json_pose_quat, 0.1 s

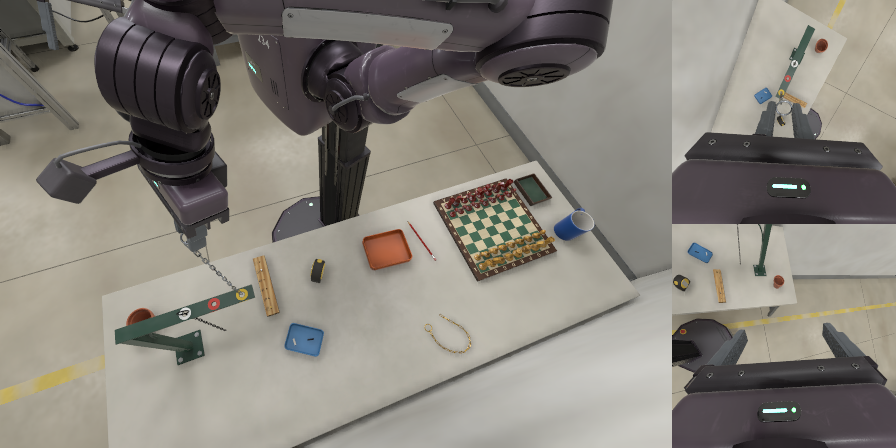R 384 -206 612, 51 36 -78, 84 -41 36, 110. L 417 287 656, 30 1 -95, 3 -100 0, 23. Base. Camera 383 522 1025, -29 -32 -90, -78 63 3
{"right": {"position": [0.384, -0.206, 0.612], "rotation": [0.002, 0.771, 0.544, 0.330], "gripper": 0.110}, "left": {"position": [0.417, 0.287, 0.656], "rotation": [0.004, -0.988, -0.013, -0.153], "gripper": 0.023}, "base": [0.000, 0.000, 0.000]}

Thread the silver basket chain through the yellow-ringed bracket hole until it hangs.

{"right": {"rotation": [0.002, 0.771, 0.545, 0.329]}, "left": {"position": [0.417, 0.286, 0.650], "rotation": [0.003, -0.988, -0.013, -0.152], "gripper": 0.000}}
